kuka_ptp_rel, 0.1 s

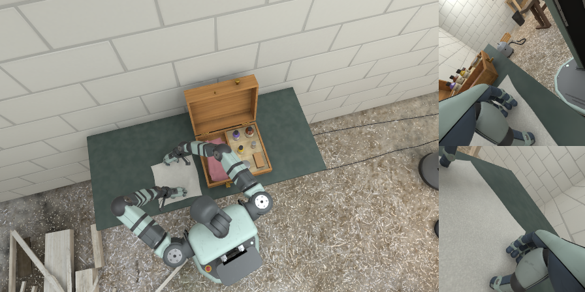R joints 93 -2 35 57 -2 -26 -75, 566 58 853, 1 2 -100, 22 97 2, 44, tips 13 6 104, 17 62 105, 3 64 106, -11 61 102. L joints 111 23 17 112 -10 -16 -114, 363 107 852, 0 -2 -100, 23 97 -2, 50, tips 13 -3 104, 18 -63 105, 3 -69 105, -10 -61 102. Torso joints 784. Base. Camera -25 29 2484, 32 -16 -94, -48 -88 -1

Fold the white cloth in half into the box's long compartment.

R: GRIP(27.2)
R: SET_thumb({thumb_x 0.2, thumb_y -4.2, thumb_z 0.2})
R: SET_index({index_x 0.0, index_y -1.7, index_z 0.0})
R: SET_ring({ring_x 0.0, ring_y -1.7, ring_z 0.0})
L: GRIP(33.6)
L: SET_index({index_x 0.0, index_y 1.9, index_z 0.1})
L: SET_ring({ring_x 0.0, ring_y 1.7, ring_z 0.0})
